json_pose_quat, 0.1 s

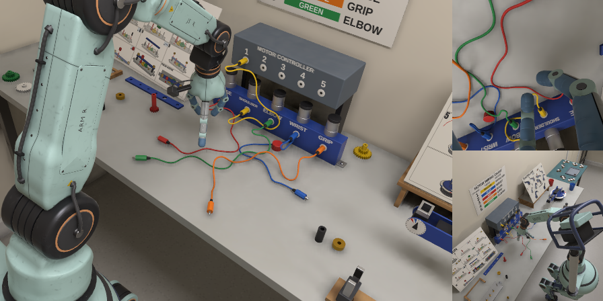R 453 64 102, 18 12 -98, 79 57 22, 90, tips 0 -118 122, 18 10 147, -18 10 147. Base. Camera -253 -500 729, 63 44 -64, 62 -78 8
{"arm": {"position": [0.453, 0.064, 0.102], "rotation": [0.055, 0.453, 0.885, 0.095], "gripper": 0.090, "thumb": [0.000, -0.118, 0.122], "index": [0.018, 0.010, 0.147], "middle": [-0.018, 0.010, 0.147]}, "base": [0.000, 0.000, 0.000]}

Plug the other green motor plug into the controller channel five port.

{"arm": {"position": [0.434, 0.072, 0.103], "rotation": [0.039, 0.347, 0.932, 0.097], "gripper": 0.091, "middle": [-0.018, 0.011, 0.147]}}
